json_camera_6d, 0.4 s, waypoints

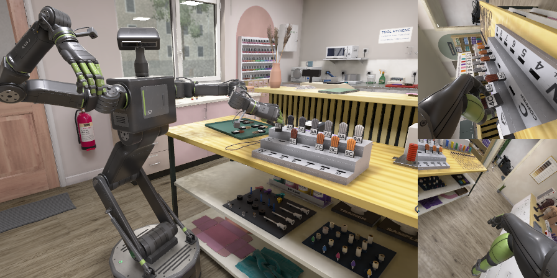R -345 -141 759, 2 96 28, 81 15 -57, 96, tips 15 -12 123, 21 106 124, 4 106 125, -13 107 122, -28 104 102. L 309 -66 1168, 61 38 70, -72 -10 68, 15, tips 15 -25 124, 16 -68 125, 6 -44 67, -10 -42 60, -21 -41 54. Base. Camera 421, -2 -96 -28
{"right": {"position": [-0.345, -0.141, 0.759], "rotation": [0.586, -0.242, 0.774, 0.810, 0.149, -0.567], "gripper": 0.096, "thumb": [0.015, -0.012, 0.123], "index": [0.021, 0.106, 0.124], "middle": [0.004, 0.106, 0.125], "ring": [-0.013, 0.107, 0.122], "little": [-0.028, 0.104, 0.102]}, "left": {"position": [0.309, -0.066, 1.168], "rotation": [-0.334, 0.917, -0.216, -0.722, -0.102, 0.685], "gripper": 0.015, "thumb": [0.015, -0.025, 0.124], "index": [0.016, -0.068, 0.125], "middle": [0.006, -0.044, 0.067], "ring": [-0.010, -0.042, 0.060], "little": [-0.021, -0.041, 0.054]}, "base": [0.000, 0.000, 0.000]}

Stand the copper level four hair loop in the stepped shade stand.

{"right": {"position": [-0.345, -0.141, 0.759], "rotation": [0.586, -0.241, 0.774, 0.810, 0.149, -0.567], "gripper": 0.096, "thumb": [0.015, -0.012, 0.123], "index": [0.021, 0.106, 0.124], "middle": [0.004, 0.106, 0.125], "ring": [-0.013, 0.107, 0.122], "little": [-0.028, 0.104, 0.102]}, "left": {"position": [0.324, -0.033, 1.165], "rotation": [-0.385, 0.917, -0.103, -0.680, -0.207, 0.703], "gripper": 0.000, "thumb": [0.015, -0.034, 0.122], "index": [0.017, -0.059, 0.123], "middle": [0.006, -0.044, 0.063], "ring": [-0.010, -0.043, 0.056], "little": [-0.021, -0.042, 0.051]}, "base": [0.000, 0.000, 0.000]}
